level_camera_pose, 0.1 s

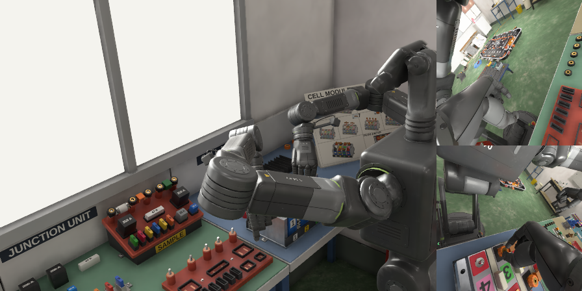R 229 732 1269, 0 100 1, -8 1 -100, 1, tips 15 35 125, 16 58 126, 6 44 74, -10 40 66, -21 39 59. L 35 670 953, 0 100 0, -17 0 99, 20, tips 15 -22 124, 15 -71 126, 7 -43 74, -10 -40 66, -22 -39 59. Base. Camera 1724, -3 41 91, 100 8 0
R557683567500600501492501400001t500500500i500500500m500500500r500500500l500500500 L509667488500600500483500599020t500500500i500500500m500500500r500500500l500500500 B500500500

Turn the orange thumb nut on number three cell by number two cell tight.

R557683567500600501542501409001i500501499 Ll501500499
